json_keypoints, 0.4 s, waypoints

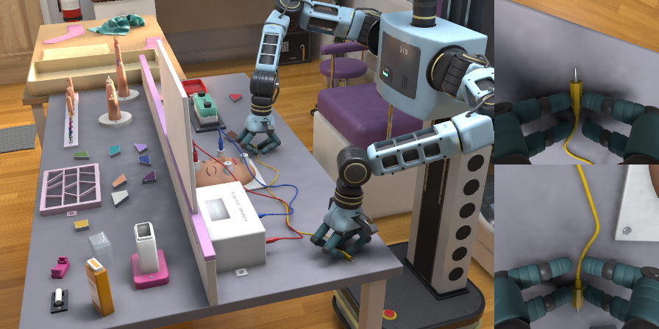R 500 -105 793, 11 2 -99, 99 3 11, 8, tips 19 -12 109, 19 13 109, -19 15 108, -19 -12 108. L 482 421 793, 12 1 -99, 97 23 11, 8, tips 19 12 109, 19 -12 108, -19 -12 109, -19 14 109. Base. Camera 936 1321 1561, -24 -85 -47, -96 29 -4
{"right": {"points": [487.0, -107.4, 912.0, 486.4, -105.2, 791.2, 514.4, -104.4, 794.4], "thumb": [18.6, -11.8, 108.6], "index": [18.6, 12.6, 108.9], "middle": [-18.6, 14.6, 108.4], "ring": [-18.6, -11.8, 108.0]}, "left": {"points": [468.3, 420.1, 912.1, 495.7, 424.4, 794.5, 468.8, 418.0, 791.3], "thumb": [18.5, 11.9, 109.5], "index": [18.6, -12.1, 108.0], "middle": [-18.6, -12.3, 108.5], "ring": [-18.6, 13.5, 108.6]}, "base": [0.0, 0.0, 0.000]}

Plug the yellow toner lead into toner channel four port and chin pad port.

{"right": {"points": [488.0, -107.0, 909.3, 491.4, -104.6, 789.0, 511.3, -104.0, 791.2], "thumb": [18.6, -3.7, 108.7], "index": [18.6, 4.8, 109.0], "middle": [-18.6, 14.8, 108.7], "ring": [-18.6, -11.8, 108.9]}, "left": {"points": [470.0, 420.0, 908.5, 497.7, 424.3, 790.9, 469.8, 417.6, 787.6], "thumb": [18.5, 11.9, 108.5], "index": [18.6, -13.1, 109.0], "middle": [-18.6, -5.1, 109.0], "ring": [-18.6, 5.6, 109.3]}, "base": [0.2, 0.0, -0.001]}
